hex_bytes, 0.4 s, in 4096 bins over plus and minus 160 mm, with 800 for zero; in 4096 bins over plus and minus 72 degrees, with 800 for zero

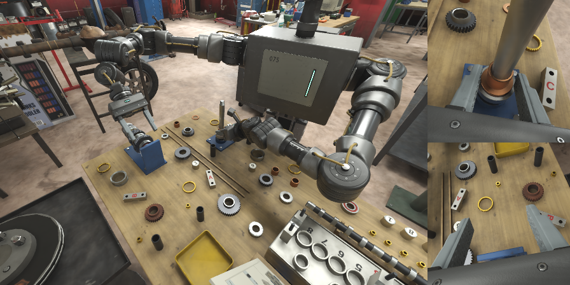R -229 403 502, 51 66 -56, -74 0 -67, 67. L 42 544 690, -51 54 67, 80 0 61, 41. Base. Camera 618, 0 67 75, 100 0 0

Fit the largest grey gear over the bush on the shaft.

7FB8037FF80080080064A6F873254A8CC7D9777438800800800
